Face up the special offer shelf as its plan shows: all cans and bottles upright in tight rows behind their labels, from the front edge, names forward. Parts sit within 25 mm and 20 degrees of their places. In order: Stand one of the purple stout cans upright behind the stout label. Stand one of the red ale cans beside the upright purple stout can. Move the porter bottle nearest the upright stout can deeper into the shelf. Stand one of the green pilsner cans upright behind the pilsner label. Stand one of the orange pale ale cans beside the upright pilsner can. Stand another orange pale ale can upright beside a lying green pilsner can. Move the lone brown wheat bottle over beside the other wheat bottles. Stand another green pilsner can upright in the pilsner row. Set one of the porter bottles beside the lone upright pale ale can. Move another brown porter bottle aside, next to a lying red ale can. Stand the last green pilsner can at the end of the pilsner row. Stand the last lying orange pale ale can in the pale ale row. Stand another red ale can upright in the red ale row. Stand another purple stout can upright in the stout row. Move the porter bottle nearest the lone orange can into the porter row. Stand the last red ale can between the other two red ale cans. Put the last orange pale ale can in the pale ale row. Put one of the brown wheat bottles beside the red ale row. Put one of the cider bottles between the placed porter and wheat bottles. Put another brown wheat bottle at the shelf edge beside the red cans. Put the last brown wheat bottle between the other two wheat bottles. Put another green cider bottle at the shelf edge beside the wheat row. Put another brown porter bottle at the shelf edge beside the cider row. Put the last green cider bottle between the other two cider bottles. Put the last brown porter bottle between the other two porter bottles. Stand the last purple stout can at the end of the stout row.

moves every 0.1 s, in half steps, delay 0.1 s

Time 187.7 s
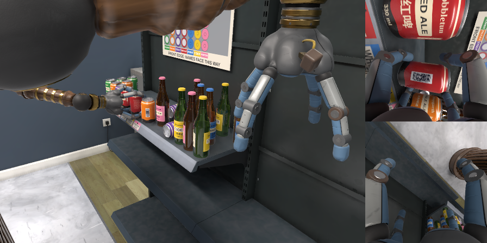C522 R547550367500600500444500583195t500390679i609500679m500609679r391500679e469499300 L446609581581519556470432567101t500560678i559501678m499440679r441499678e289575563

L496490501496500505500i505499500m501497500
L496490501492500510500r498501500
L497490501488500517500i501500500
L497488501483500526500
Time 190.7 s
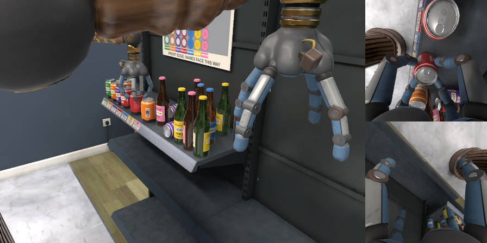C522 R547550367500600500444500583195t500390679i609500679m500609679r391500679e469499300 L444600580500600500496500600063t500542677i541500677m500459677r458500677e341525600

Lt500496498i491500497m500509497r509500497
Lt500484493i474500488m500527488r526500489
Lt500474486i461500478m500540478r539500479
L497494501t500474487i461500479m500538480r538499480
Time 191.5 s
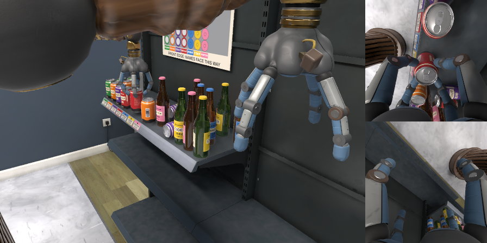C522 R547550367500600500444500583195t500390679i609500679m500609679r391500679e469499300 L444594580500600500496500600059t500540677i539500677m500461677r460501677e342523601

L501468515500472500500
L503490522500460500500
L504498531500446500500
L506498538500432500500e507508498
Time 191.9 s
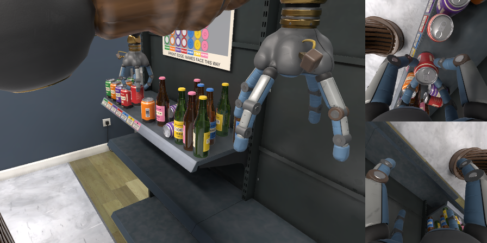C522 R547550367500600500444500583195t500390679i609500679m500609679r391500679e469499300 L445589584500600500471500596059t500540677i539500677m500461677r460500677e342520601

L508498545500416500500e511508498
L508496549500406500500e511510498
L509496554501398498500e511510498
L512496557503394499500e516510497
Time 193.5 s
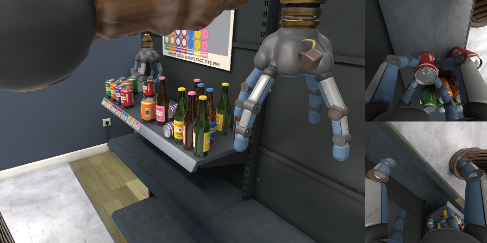C522 R547550367500600500444500583195t500390679i609500679m500609679r391500679e469499300 L455591624500600499476499403059t500540677i539500677m500461677r460500677e354527598

L497538501e509524493
L496528501t500481491i470501485m502528487r529499487e508512496
L496512499500500500500t500493497i489500496m501510496r510500496
Lt500501500i500500501m500499500r499500500
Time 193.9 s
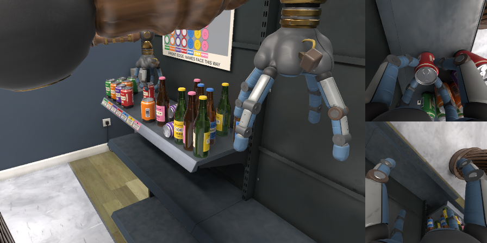C522 R547550367500600500444500583195t500390679i609500679m500609679r391500679e469499300 L455600624500600500479500402060t500540677i539500677m500461677r460500677e354532597

Lt500501500i501500500r499500500
hold
hold
hold
L497462501t500505500i505500500m500494500r494500500
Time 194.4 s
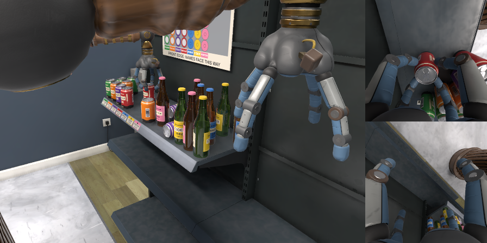C522 R547550367500600500444500583195t500390679i609500679m500609679r391500679e469499300 L455599624500600500479500402064t500542677i542500678m500459678r458500678e354532597

L501424496t500515500i514500500m500485500r485500500
L511410481497498497500t500520501i521500501m500479501r480500501
L526420462494498494500t500516501m500483501r483500501e527470503
L548452440490496492500t500508501e537484496
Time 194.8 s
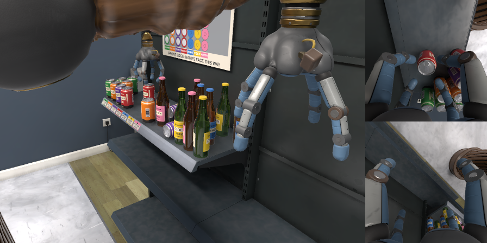C522 R547550367500600500444500583195t500390679i609500679m500609679r391500679e469499300 L457586622501600499480499402090t500556678i553500678m500446678r446500678e354527598

L566484419484494490500r496500500e549508487
L578504404481492487500e555528481
L584512398482492485500e552534478
L583536395482494485500e554546472
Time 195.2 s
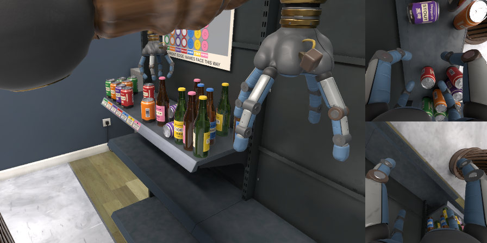C522 R547550367500600500444500583195t500390679i609500679m500609679r391500679e469499300 L471580605509599489484491402107t500563679i563500679m500437679r436500679e363527596

L579558400482494485500e550558466
L567576417483494488500e542562464
L549578437487494489500e533558467
L528558461492496493500
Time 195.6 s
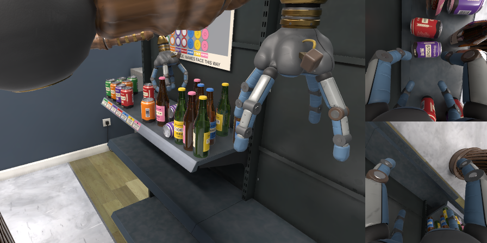C522 R547550367500600500444500583195t500390679i609500679m500609679r391500679e469499300 L490592583518596477487479403107t500563679i563500679m500437679r436500679e373538590

L511532481
L502512494499500496500
hold
hold
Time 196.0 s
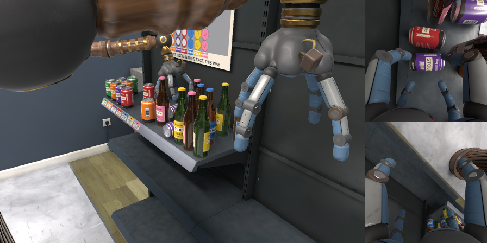C522 R547550367500600500444500583195t500390679i609500679m500609679r391500679e469499300 L495601577522594474488476404107t500563679i563500679m500437679r436500679e375545586

hold
L501512498
L505526493
L506540487
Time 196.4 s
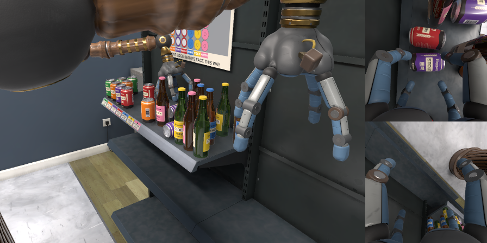C522 R547550367500600500444500583195t500390679i609500679m500609679r391500679e469499300 L495602577522594474488476404107t500563679i563500679m500437679r436500679e375545586

L508546488500498500500
L503538491
L499522497
L494512504e504498499
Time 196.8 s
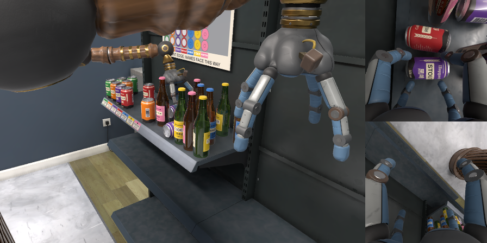C522 R547550367500600500444500583195t500390679i609500679m500609679r391500679e469499300 L497611574522594474489476404107t500563679i563500679m500437679r436500679e377550583

L489508507
L491510507
L494514504m500503500r503500500
L497514501m500508500r508500500
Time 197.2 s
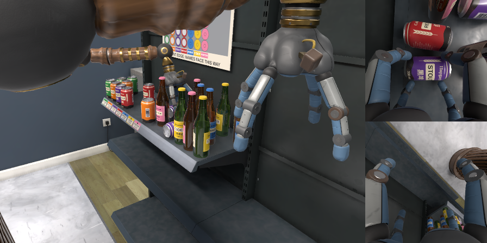C522 R547550367500600500444500583195t500390679i609500679m500609679r391500679e469499300 L496613575522594474489476404108t500564679i564501679m500437679r436500679e376550583

L499508497m500505500r505500500
Lt500498500i497499500m500502500r502500500
Lt500492499i490499499m500506499r506500499
Lt500498500i498500500m500502500r502500500
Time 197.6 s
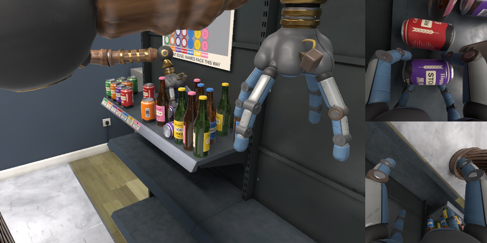C522 R547550367500600500444500583195t500390679i609500679m500609679r391500679e469499300 L497616575522594474489476404102t500563679i563500679m500442679r442500679e376551583

Lm500500501r504500500
Lt500498500i496500500m501505500r504500500
Lt500492499i489499498m501511498r510500498
Lt500488498i484499497m500516496r514501497
hold
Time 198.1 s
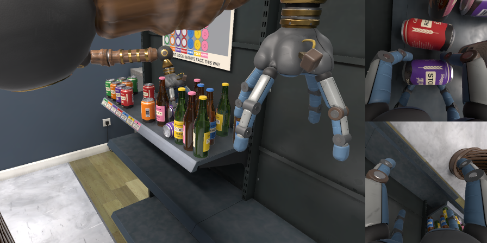C522 R547550367500600500444500583195t500390679i609500679m500609679r391500679e469499300 L496616575522594474489476404096t500560679i559501679m500444679r445499679e376551583

Lt500491498i487498497m502513496
Li488497498m504512497r512504497
Li489496498
L496494501r512505497
L496476501
L496450501501502498500
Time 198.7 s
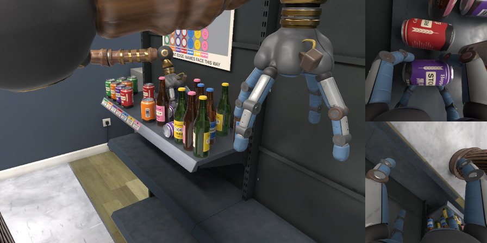C522 R547550367500600500444500583195t500390679i609500679m500609679r391500679e469499300 L496616575522594474489476404092t500558679i556502678m497447678r446498678e376551583

L491410501504508495500i489495497m505511497r512506497e499460521
L487376500509514493500e492446529
L480360502515522486500e485442531
L475366500521530482500i489494497m506511497r512507497e477444530
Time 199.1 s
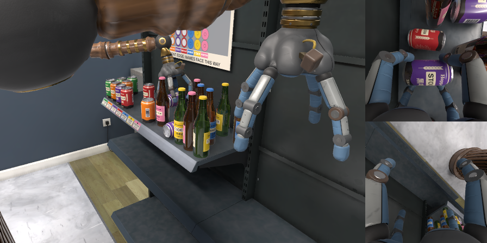C522 R547550367500600500444500583195t500390679i609500679m500609679r391500679e469499300 L495598576524594476483480403092t500558679i556502678m497447678r446498678e374544587

L470396502528538480500e469454528
L465434503535546478500e456474523
L458468505544556477500m507511498r512508497e442488520
L452488505555562477500e428494519
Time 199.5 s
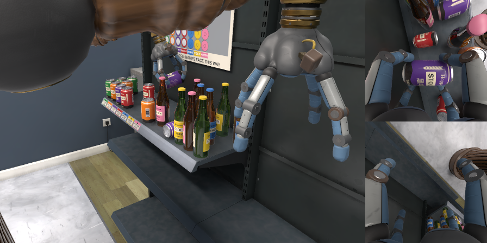C522 R547550366500600500444500583195t500390679i609500679m500609679r391500679e469499300 L490576576534593489455506411092t500558679i556501678m497447678r446499678e364535594

L446498503563568477500e418492518
L442498501570570482500t500491498i489493498m508511497r512508497e416482517
L440498503575568490500e425468516
L442500501580566496500e433454515
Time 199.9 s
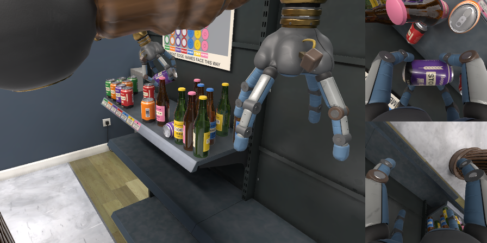C522 R547550367500600500444500583195t500390679i609500679m500609679r391500679e469499300 L480574578550586512424550459092t500558679i556502678m497447679r446499678e346533598

L444500502584562502500e442446514
L444500504588558507500e456438512
L444500504591554512500i488492497m509510497r512509497e473430510
L441502505591548519500e494430506
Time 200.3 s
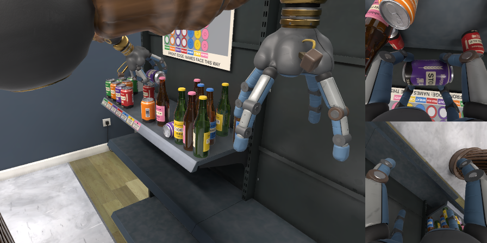C522 R547550367500600500444500583195t500390679i609500679m500609679r391500679e469499300 L468574579562569537422551536092t500558679i556502678m498447679r446499678e332521601

L444502504591540523500e519428507
Re505502504 L448502503589532524500e543432504
L454500503582524526500e561448502
L460500505573518527500e566458498
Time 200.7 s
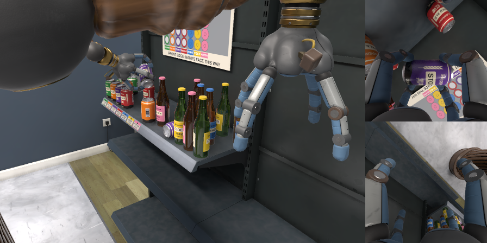C522 R547550367500600500444500583195t500390679i609500679m500609679r391500679e469499300 L456575580568546557438495578092t500558679i557502678m499447678r447499678e333505603

L466500505564510524500e571472497
L471504505552506520500e552502497
Re507500505 L475520504541502516500i487491497m509511497e528544499
L480542504531500513500e507578498
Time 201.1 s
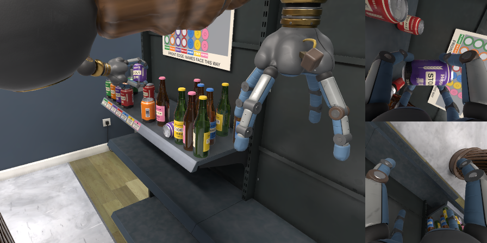C522 R548550367500600500444500583195t500390679i609500679m500609679r391500679e469499300 L449574581569527567453446570092t500558679i557501678m499447678r447499678e345499602

L487564502522500510500e483610494
L490586503511500504500e454636486
L493592502504500501500e437646474
L496586499e451620470
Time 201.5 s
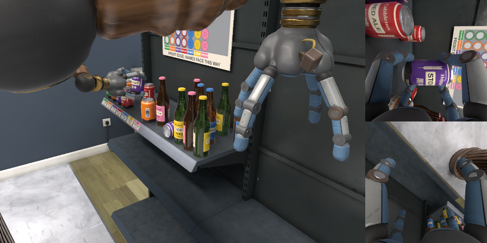C522 R547550367500600500444500583195t500390679i609500679m500609679r391500679e469499300 L446588582567520571458431559092t500558679i557501678m499447678r447499678e340522601

L496566499e480570478
L496542499e499530489
L498518499
hold
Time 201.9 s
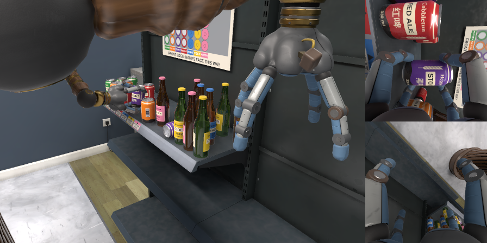C522 R547550367500600500444500583195t500390679i609500679m500609679r391500679e469499300 L446603582567520571458431559092t500558678i557501678m499446678r447499678e334539596

L497498501
hold
L496500501501500498500
L496508499
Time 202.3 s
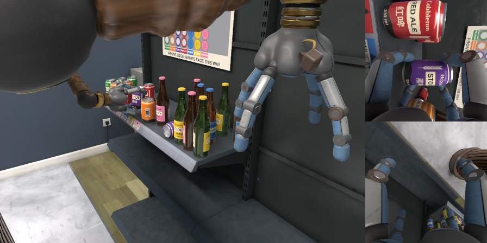C522 R547550367500600500444500583195t500390679i609500679m500609679r391500679e469499300 L446604582567520571458431559092t500558678i557501678m499446678r447499678e334539596

L498516499
L499520497
L496522499499500497500t500493499i490496498m504508498r509504498
L496512499t500498499i497498499m502503499r503502499
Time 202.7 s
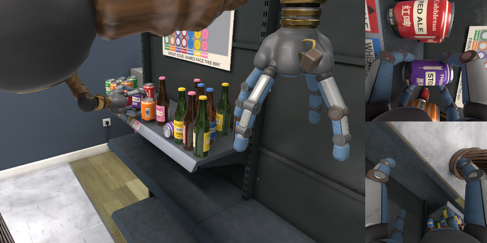C522 R547550367500600500444500583195t500390679i609500679m500609679r391500679e469499300 L446608582568519571458431559092t500558678i557501678m499446678r447499678e335542595

Lt500501500i501500500m500499500r499500500
Lt500502500i501500500m500499500
Lt500503500i502499500m500499500r498502500
hold
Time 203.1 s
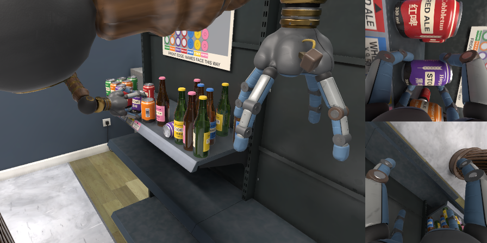C522 R547550367500600500444500583195t500390679i609500679m500609679r391500679e469499300 L446609581568519571457432559095t500559679i558502679m498444679r445497678e335543595

Lt500503500i502499500m500498500r497502500
L497498501t500504500i505499500m501492500r492501500
L497496501t500502500i506499500m501493500
L496492501496498505500i506498500
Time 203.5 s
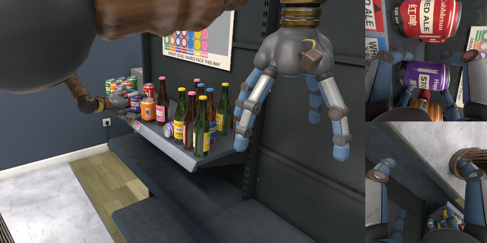C522 R547550367500600500444500583195t500390679i609500679m500609679r391500679e469499300 L446609581568519571457432559101t500563678i560501679m498442679r442499678e335543595

L496490501490498511500i505498500m501498500r498501500
L496486501481500517500i501499500
L496486501475500523500i498500500
L496484501469500528500
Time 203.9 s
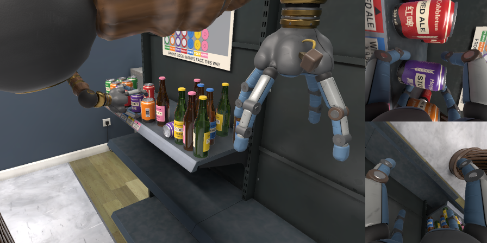C522 R547550367500600500444500583195t500390679i609500679m500609679r391500679e469499300 L446608581565530570462433564107t500564678i566499679m500437679r437500678e333539597

L496484501466500533500
L496484499463500534500e481448512
L498482499462500536500t500499500i499501500m500501500r501500500e468488502
L497482501462500536500t500493500i493500500m500507500r507500500e469510498
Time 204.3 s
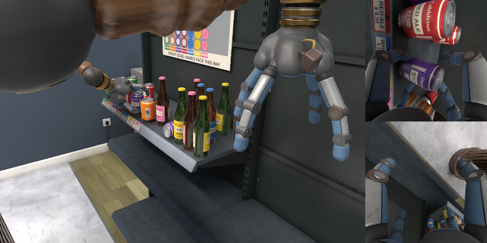C522 R547550367500600500444500583195t500390679i609500679m500609679r391500679e469499300 L445606581554560559477444579107t500564678i564500679m500437679r437500678e330526600

L497484501463502534500t500489500i488500500m500512500r511500500e483524494
L497486503463500534500t500489500i488500500m500512500r511500500e503532492
L497486503460498535500t500498500i498500500m500501500r501500500e527504501
L499486502460496535500t500497499i495500499m500505499r505500499
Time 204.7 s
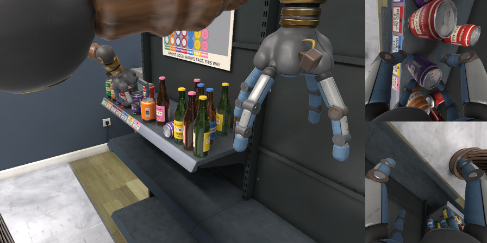C522 R547550367500600500444500583195t500390679i609500679m500609679r391500679e469499300 L444603580535586537489464593087t500554678i554500679m500447679r446500678e326530599

L499486502463490534500t500496500i496500500m500504500r503500500
L497488501464484530500t500496500
L497490501468480525500t500497501i497500501r503500501
L495494502477478517500t500498500i496500499m500504499r504500500
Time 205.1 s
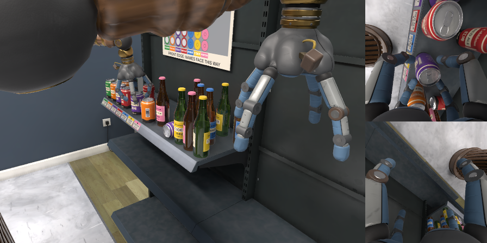C522 R547550367500600500444500583195t500390679i609500679m500609679r391500679e469499300 L444600580510599511488490599079t500549678i550500678m500451679r450500678e336526600

L495496502488480511500t500499500i499500500m500501500r501500500
L496498501494486504500
L496500501497492501500m500499501
Lr501500500
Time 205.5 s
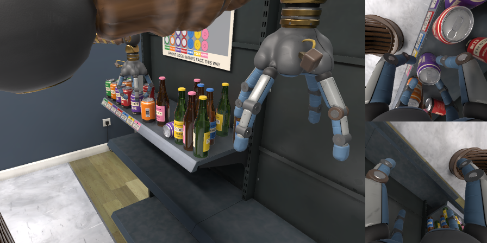C522 R547550367500600500444500583195t500390679i609500679m500609679r391500679e469499300 L443599579501600500475500597076t500548678i548500678m500453678r451500679e340527600

hold
Lr502500500
hold
Lr502501500
Lt500506500i506500500m500494500r496501500
Lt500512500i512500500m500488500r488501500
Lr487501500
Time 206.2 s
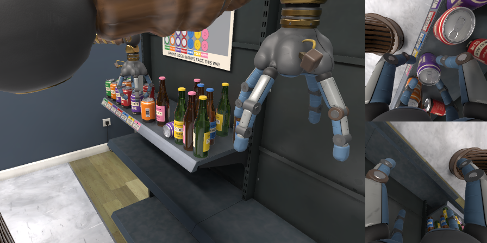C522 R547550367500600500444500583195t500390679i609500679m500609679r391500679e469499300 L443600579501600500473500596079t500549679i549500679m500451679r450500679e340527600

Lr492500500
Lr498499500
hold
hold
Lr501500500
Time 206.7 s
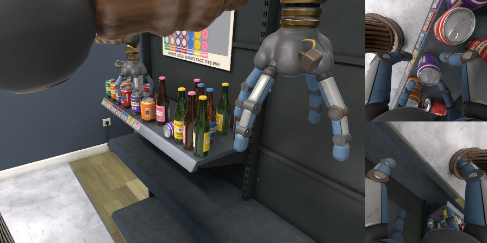C522 R547550367500600500444500583195t500390679i609500679m500609679r391500679e469499300 L443600579500600500473500596100t500560679i560500679m500440679r440500679e340527600

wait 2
L501500503t500495500i495500500m500506500r506500500
L504500506t500489500i489500500m500512500r511500500
L506498508t500489500i488500500m500513500r512500500
L504498506t500496500i495500500m500506500r505500500
L501498503t500496500i495500500m500506500r505500500
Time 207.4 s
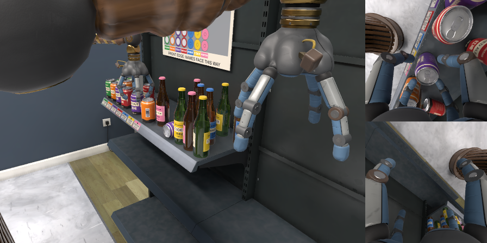C522 R547550367500600500444500583195t500390679i609500679m500609679r391500679e469499300 L445600581500600500473500596081t500551679i551500679m500450679r449500679e341527600

Lt500496500i495500500m500506500r505500500
Lr505500500
Lt500496500i495500500m500506500r505500500
L497500501t500496500i495500500m500506500r505500500
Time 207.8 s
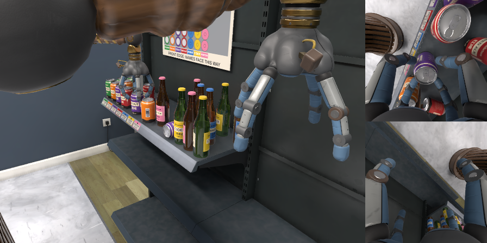C522 R547550367500600500444500583195t500390679i609500679m500609679r391500679e469499300 L445599581500600500473500596070t500546678i546500679m500457679r455500679e342527600

Lt500496500i495500500m500506500r505500500
Lt500496500i499500500m500501499r505500500
Lt500501500i501500500m500500499r502500500
Lt500490497i483500494m500519493r516500494
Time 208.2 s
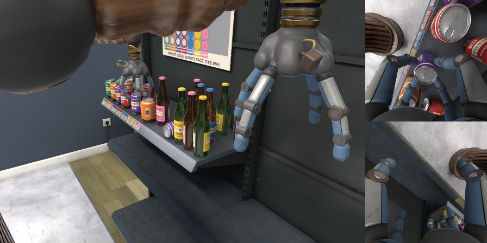C522 R547550367500600500444500583195t500390679i609500679m500609679r391500679e469499300 L445599581500600500473500596064t500542679i543500679m500459680r459500679e342527600

Lt500479491i467500485m500535484r531501485
Lt500471485i457500476m500544475r542500475
L496494501t500471485i458500477
L496472501i459500477r540499476
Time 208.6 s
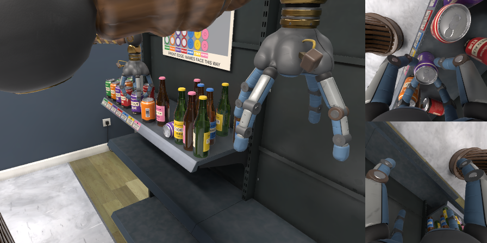C522 R547550367500600500444500583195t500390679i609500679m500609679r391500679e469499300 L445600581500600500473500596059t500540678i541500678m500462678r462500678e342527600

L497440501t500472486r540500477e506466506
L495398507500502500500e505442510
L489370519500506500500e501426511
L480378550500512500500
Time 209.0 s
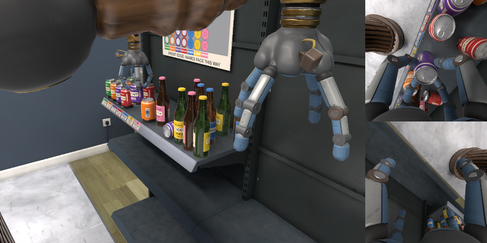C522 R547550367500600500444500583195t500390679i609500679m500609679r391500679e469499300 L445583582501600500475500597059t500540678i541500678m500462678r462500678e342520601

L473404584499520502500
L465444613499526502500e472468503
L459480630500530500500e466484501
L456496633500532500500e470488500
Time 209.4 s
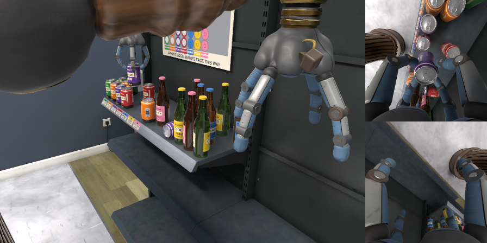C522 R547550367500600500444500583195t500390679i609500679m500609679r391500679e469499300 L439566602500600500491500600059t500540678i541500678m500462678r462500678e336508602

L459498624502530501500e481492500
L469498597503524499500e494498500
L477500566503516499500e500498500
L487516531503508499500e500504500
